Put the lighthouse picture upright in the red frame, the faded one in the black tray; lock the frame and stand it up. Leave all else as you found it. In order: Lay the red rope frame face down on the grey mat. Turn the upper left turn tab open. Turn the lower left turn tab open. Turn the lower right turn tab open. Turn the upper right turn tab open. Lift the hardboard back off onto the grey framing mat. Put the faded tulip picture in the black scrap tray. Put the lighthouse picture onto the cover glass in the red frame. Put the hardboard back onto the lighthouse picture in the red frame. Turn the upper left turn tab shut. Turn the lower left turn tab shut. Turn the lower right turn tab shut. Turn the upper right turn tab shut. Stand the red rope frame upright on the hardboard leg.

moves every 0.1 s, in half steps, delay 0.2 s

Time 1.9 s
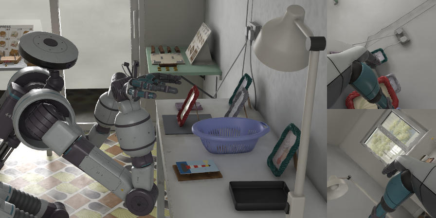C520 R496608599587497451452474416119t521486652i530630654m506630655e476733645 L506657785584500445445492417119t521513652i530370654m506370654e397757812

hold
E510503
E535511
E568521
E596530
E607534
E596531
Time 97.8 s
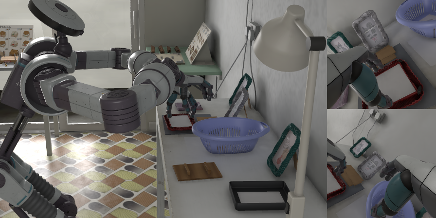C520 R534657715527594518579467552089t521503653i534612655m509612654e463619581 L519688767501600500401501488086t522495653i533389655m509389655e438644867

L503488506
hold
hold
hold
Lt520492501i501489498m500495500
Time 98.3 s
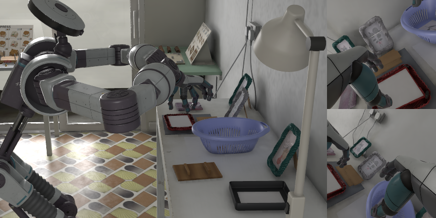C520 R534657715527594518579467552089t521503653i534612655m509612654e463619581 L520682769500600500401500488085t522495653i533389655m509389655e438642868

Lt554461493i502468491m500482500
Lt568430473i503452480m499451493
Lt545410451i502455475m497440482
Lt499414444i502468476m497453478
hold
Lt479474482i500494495m499488489
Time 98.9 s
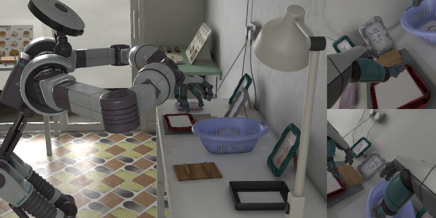C520 R534657715527594518579467552089t521503653i534612655m509612654e463619581 L520682769501600500401500488059t598412617i537335632m507330643e438642868

L500500500t491496500i495512512m500503502
Lt496516512i488548532m499547522
Lt489535518i489587533m500607508
Lt475550511i494592516m502613462
Lt462551496i499560501m503572440
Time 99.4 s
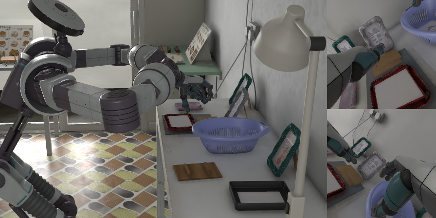C520 R534657715527594518579467552089t521503653i534612655m509612654e463619581 L520682769500600500401500488010t572383601i528357647m506349650e438642868

Lt470537491
Lt485519496i500507499m501504485
Lt493505498m500501495
Lt497502498m500500498
Rt500498501i498503501m499493499 Lt498502499i501504499
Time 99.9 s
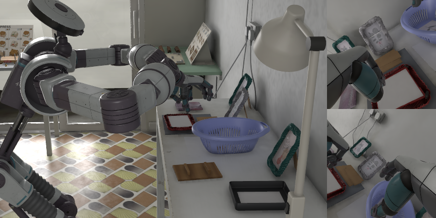C520 R534657715527594518579467552089t521503653i534612655m509612654e463619581 L520682769501600500401501488000t533442602i525432656m508446595e438642868

Rt500493501i494509501m498469488 Lt498502499i501504499
Rt501487500i493510500m498451467 Lt499501499i501504499
Rt500486498i492510498m500456449 Li500504499
Rt500491498i493508497m501475459 Li500503499
Rm501492479
